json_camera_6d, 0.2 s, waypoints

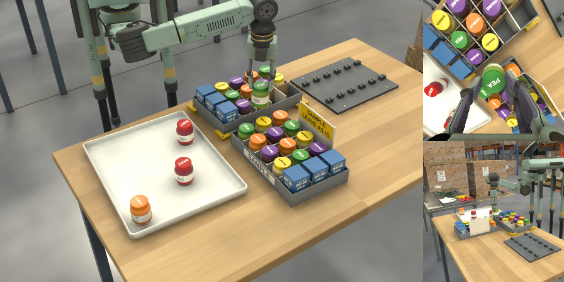R 149 -176 1522, 4 78 63, 99 7 -14, 46. Base. Camera 1009, -4 -78 -63
{"arm": {"position": [0.149, -0.176, 1.522], "rotation": [0.151, -0.625, 0.766, 0.988, 0.067, -0.140], "gripper": 0.046}, "base": [0.000, 0.000, 0.000]}

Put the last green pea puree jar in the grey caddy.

{"arm": {"position": [0.172, -0.208, 1.560], "rotation": [0.122, -0.629, 0.768, 0.992, 0.048, -0.118], "gripper": 0.038}, "base": [0.000, 0.000, 0.000]}
